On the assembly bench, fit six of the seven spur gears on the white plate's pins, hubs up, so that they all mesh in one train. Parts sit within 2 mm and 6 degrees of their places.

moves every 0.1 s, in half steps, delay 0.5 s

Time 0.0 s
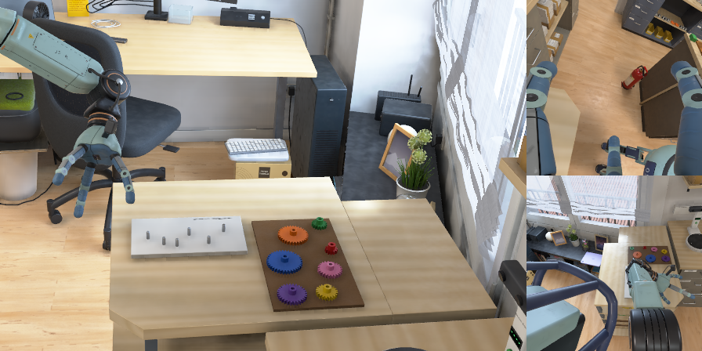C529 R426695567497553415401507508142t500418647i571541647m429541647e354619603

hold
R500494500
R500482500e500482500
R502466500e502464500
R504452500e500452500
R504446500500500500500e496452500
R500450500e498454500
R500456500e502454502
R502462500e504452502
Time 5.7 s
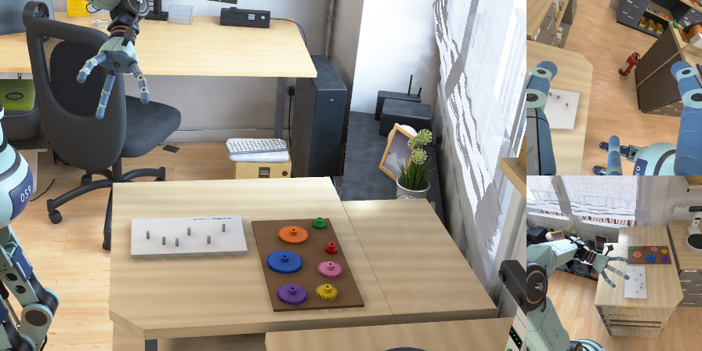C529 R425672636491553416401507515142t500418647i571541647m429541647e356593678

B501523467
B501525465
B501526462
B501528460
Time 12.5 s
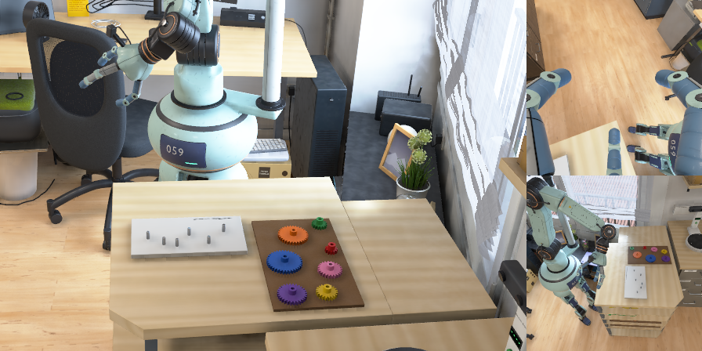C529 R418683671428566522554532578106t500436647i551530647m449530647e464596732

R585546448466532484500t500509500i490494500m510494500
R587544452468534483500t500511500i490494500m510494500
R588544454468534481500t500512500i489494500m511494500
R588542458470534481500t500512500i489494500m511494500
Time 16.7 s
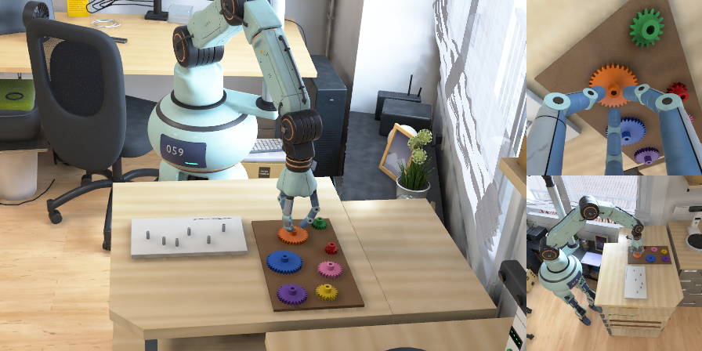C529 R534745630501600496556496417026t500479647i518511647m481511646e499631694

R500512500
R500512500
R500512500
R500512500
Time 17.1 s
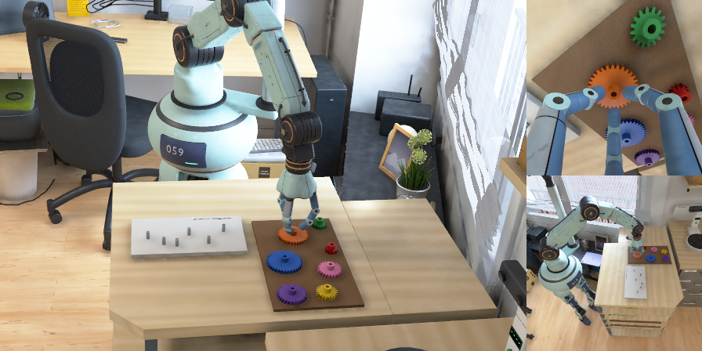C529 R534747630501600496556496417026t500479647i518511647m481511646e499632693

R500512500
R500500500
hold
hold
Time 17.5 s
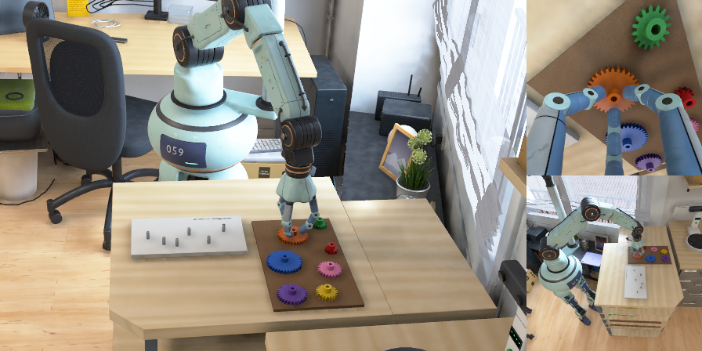C529 R534750630501600496556496417026t500479647i518511647m481511646e499633692

hold
Rt500499501
hold
hold
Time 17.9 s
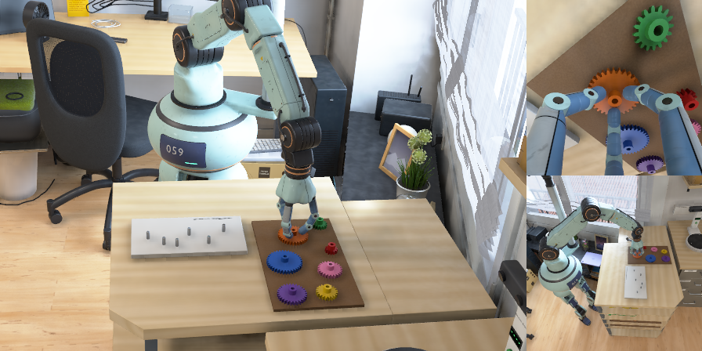C529 R534750630501600497556496417026t500479646i518511647m481511646e499633692

R500500500
Rt500498500
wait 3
R500498500t500503500i497498500m502499500
Rt500505500i496497500m504498500
Rt500505500i496497500
Rt500505500i495497500m504498500
Rt500505500i495497500m504498500
Rt500505500i495497500m504498500
Rt500500499i500500499m501499500
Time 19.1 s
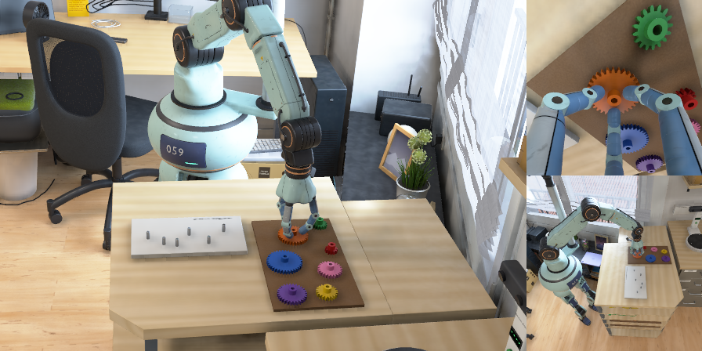C529 R534750630501600496556496417025t500479647i517510647m482510646e499633693

Rt500504498i494497497m504498498
Rt500507496i490494494m508495495
R500492500t500509496i489493494m509495495
R500482500t500507497i492494495m506496496
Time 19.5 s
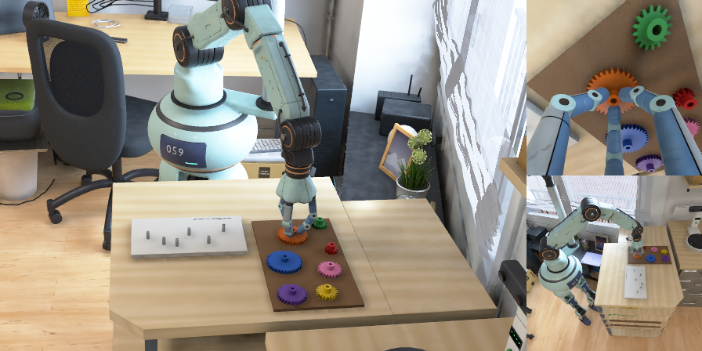C529 R534749630501600496556496417014t500485647i513507648m486508647e499633693

R496466498500502500500m506496497
R488452499502504500500
R464448498502508500500i493495496
R437452495500512500500
R417466493500516500500
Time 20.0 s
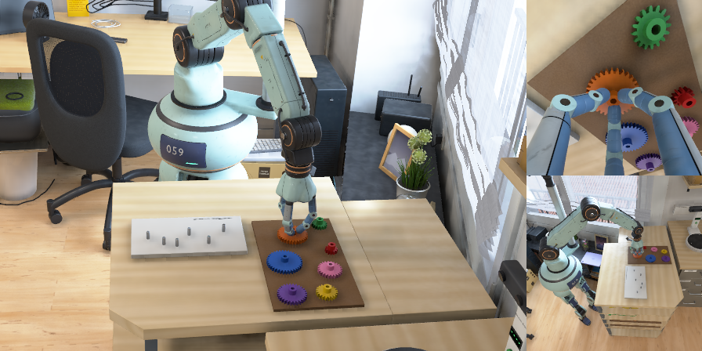C529 R534748630501600496556496417012t500485647i511507647m488507646e499632693

R407480492500516500500
R405492492500514502500
R403496493500514502500
R403500493500516500500
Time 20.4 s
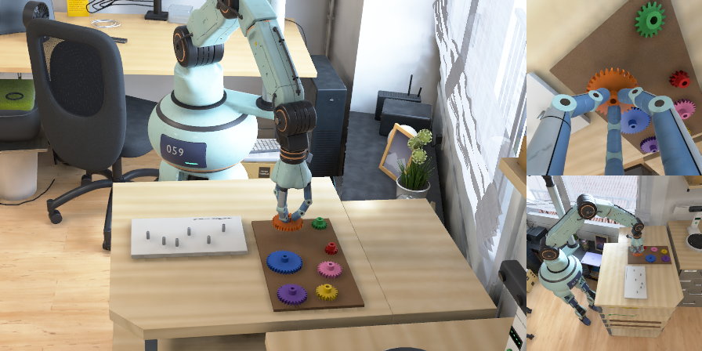C529 R526737629502600497551496414013t500485647i511507646m487507646e493625696

R400500491500516500500
R407500492500514502500
R413500494500514502500
R425500494500512502500i494494496
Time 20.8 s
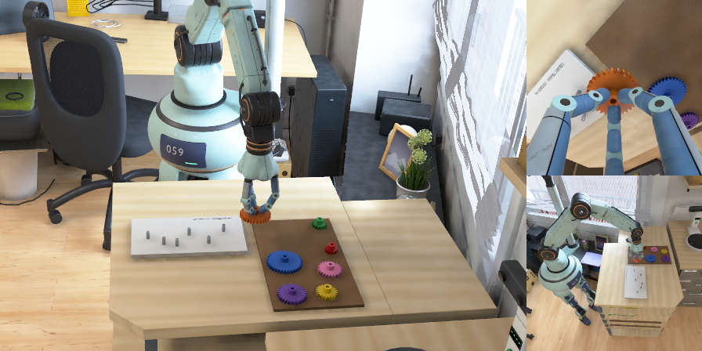C529 R505734627501600496541496409013t500485647i511507646m487507646e483620697

R437500495500508502500
R451500495
R463500496500502500500
R476500499
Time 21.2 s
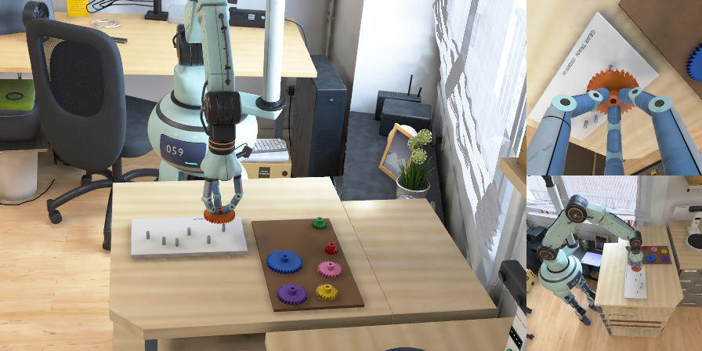C529 R485734626501600496530496405013t500485647i511507646m487507646e473618697

R488500499
hold
hold
R500512500500502502500
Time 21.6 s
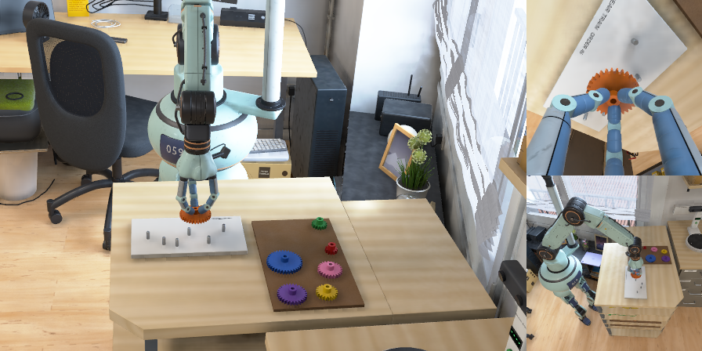C529 R473734625500600496527496404013t500485647i512507646m487507646e468618697

R500524500500504502500
R500530500502506500500
R500528500
R500520500500502500500
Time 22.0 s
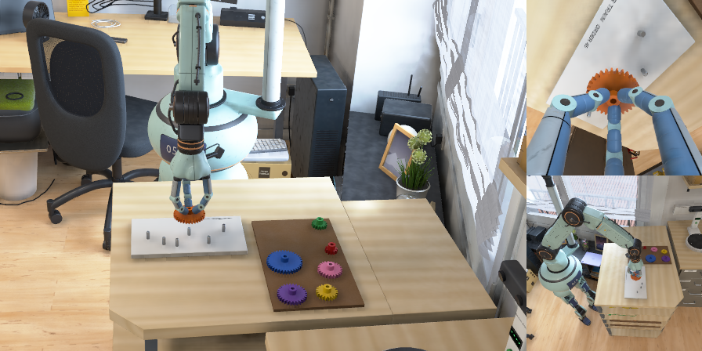C529 R472735625500600496526496404013t500485647i512507646m487507646e467618697

R500510500
hold
hold
hold
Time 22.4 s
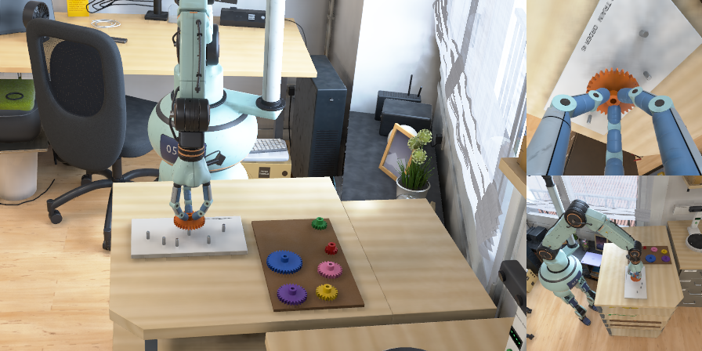C529 R472740625500600497523497403013t500485647i512507646m487507646e468621694

R500502500500502500500
R500506500
R500510500
R500510500
R500510500
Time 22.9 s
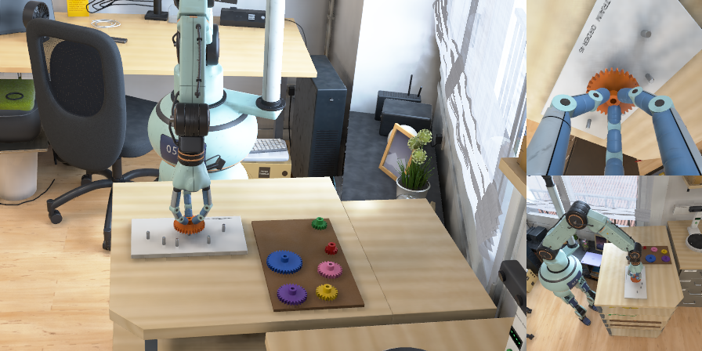C529 R472742625500600497523497403013t500485647i512507646m487507646e468622693

R500510500
R500512500
R500512500i494494497m505495497
R500512500
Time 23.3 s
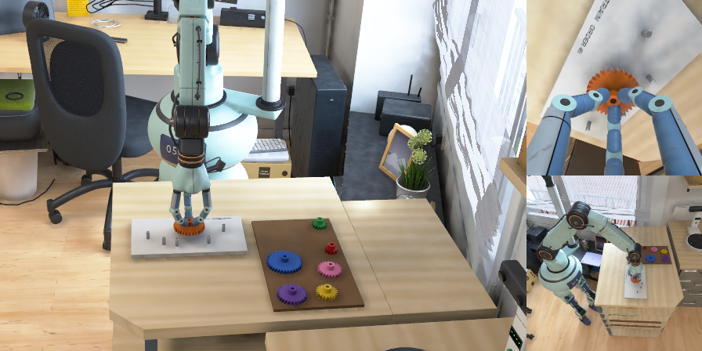C529 R472743625500600497522497402013t500485647i512507646m487507646e468623693

R500510500
R500510500
R500510500
R500508500
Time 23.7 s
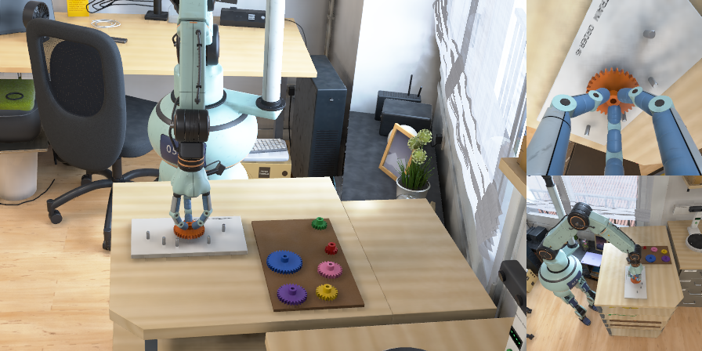C529 R472746625500600497522497403013t500485647i512506647m487507646e468624691

hold
R500500500t500509496i492493495m507495496
Ri491493494m508494495
hold
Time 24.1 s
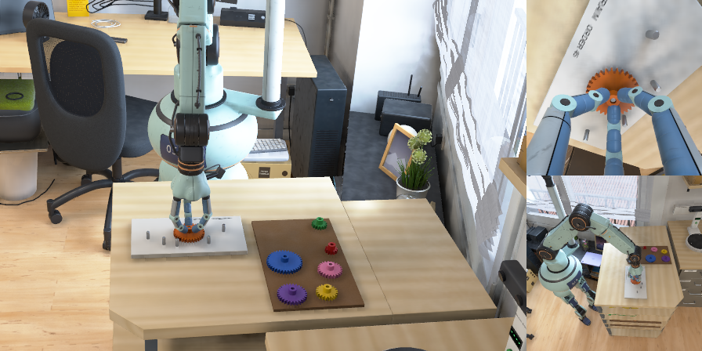C529 R472748625500600497522497403013t500485647i512506647m487507646e468625690

Ri491493495
hold
hold
Ri492493495m508494496
Rt500504498i496497498m504497498
Rt500499500i501500500m499500500
Rt500498500i502501500m498501500
Rt500496500i504502500m496502500
Rt500494500i506504500m495503500
Rt500496500
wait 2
R500494500
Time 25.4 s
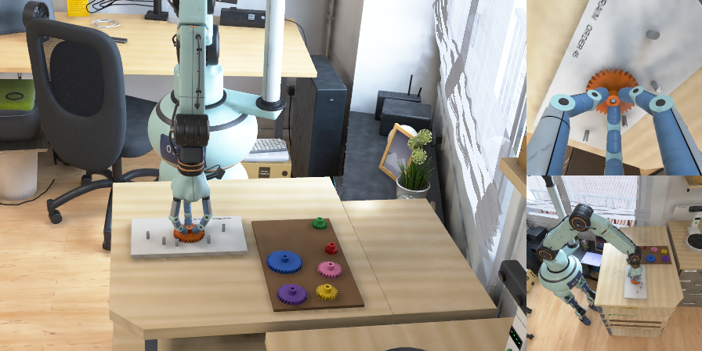C529 R472748625500600497522497403017t500482647i514508647m485508646e468625690

R500484500m500500501
R506470501500498500500
R517458504500494500500
R537456510500488500500
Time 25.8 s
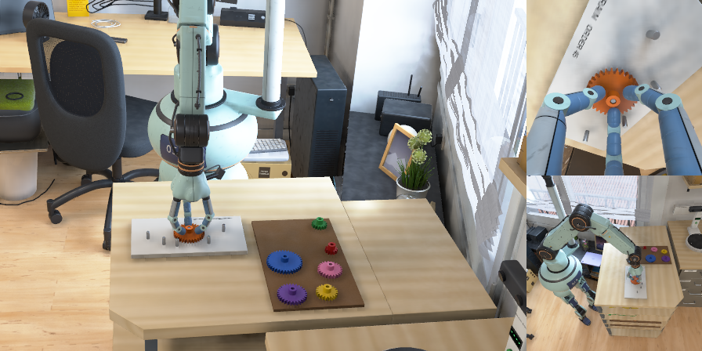C529 R472748625500600497522497403027t500479647i519511647m481510646e468625690

R562460515500480500500
R583472519500476500500
R593484522500472500500
R595492522500472500500
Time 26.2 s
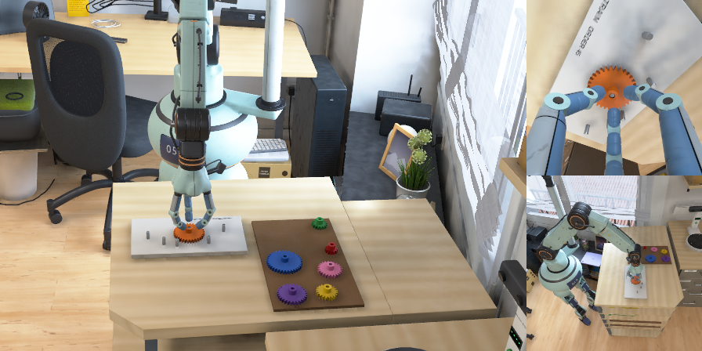C529 R473742625500600497524497403027t500478647i519511647m481510647e468622693

R597498524500472500500
R595500524502474500500
R597500524502474498500
R597500522500472498500
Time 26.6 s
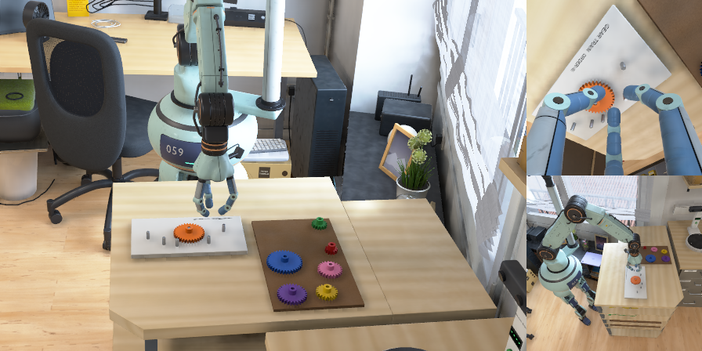C529 R490736629500600496541497409027t500478647i519511647m481510647e476618698

R595500522500472500500
R595502522500474500500
R597502522500472498500
R591504522500474498500
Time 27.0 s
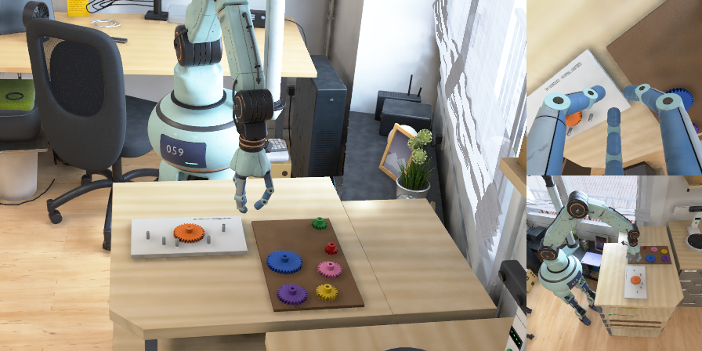C529 R511735634501600497559497419027t500478647i519511647m481510647e486618700

R585510521500476498500
R572516516500480498500
R558524514500486500500
R537528508500492500500
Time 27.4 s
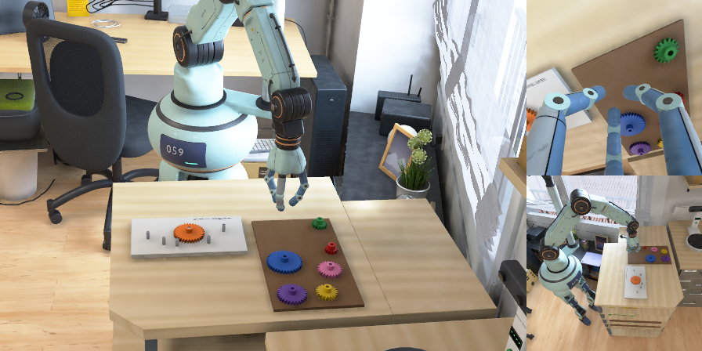C529 R532735639501600497575497433027t500478647i519511647m481510647e496620702

R519532504
R506524501
R500514500
R498506500
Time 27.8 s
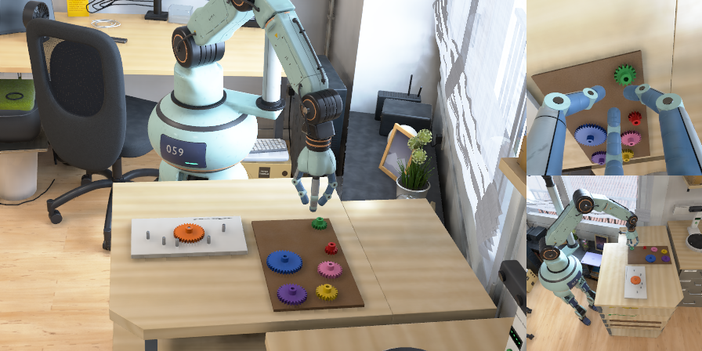C529 R548739643501600497584497445027t500478647i519511647m481510647e505625702

hold
R500500500
hold
hold
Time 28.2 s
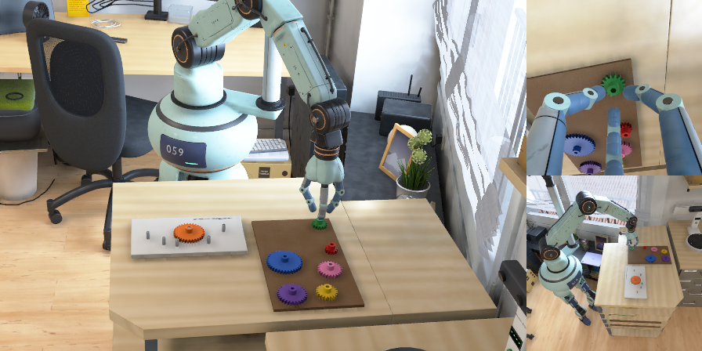C529 R551744643502600497584497446027t500478647i519511647m481510647e507628700

R500506500
R500514500
R502520500
R502524500
R500520500
R500510500
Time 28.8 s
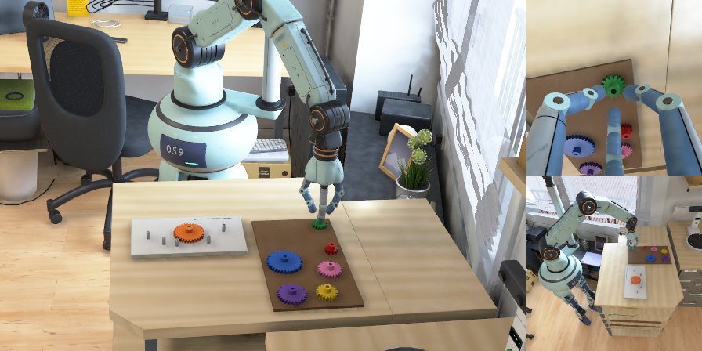C529 R551745643502600497584497446027t500478647i519511647m481510647e507629700

R500504500
R500502500
hold
hold
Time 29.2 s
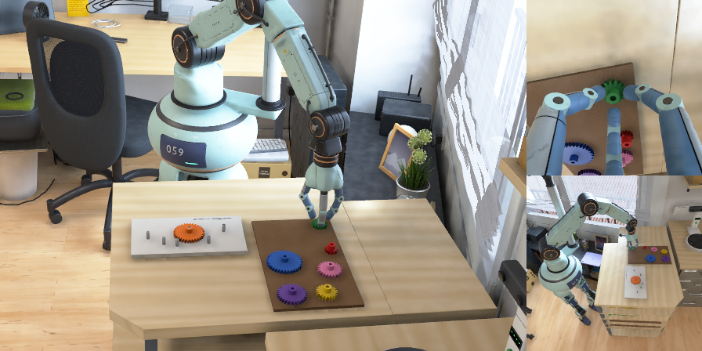C529 R551749643502600497584497446027t500478647i519511647m481510647e508631699

Rt500502500i498499500m502499500
Rt500505500i495497500m505497500
R500502500t500505500m505497500
Rt500505500i495497500m506497500
Rt500501500i495497500m506497500
Ri495497499m501500499
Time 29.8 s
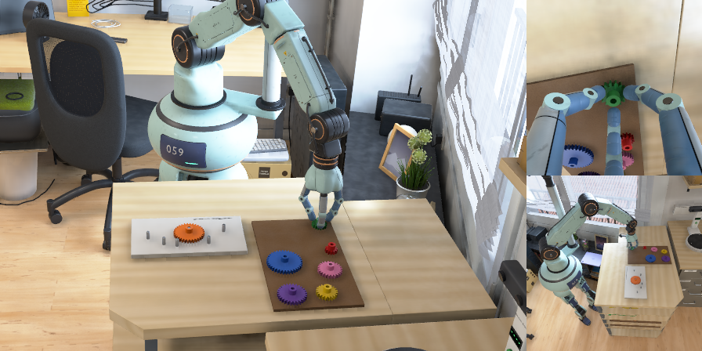C529 R551750643502600497584497446027t500479647i519511647m481510647e508631699

Rt500505498i496498497m505497497
R500496502t500509496i492496495m509495494
R500484500t500511495i490494494m513493493
R494466497
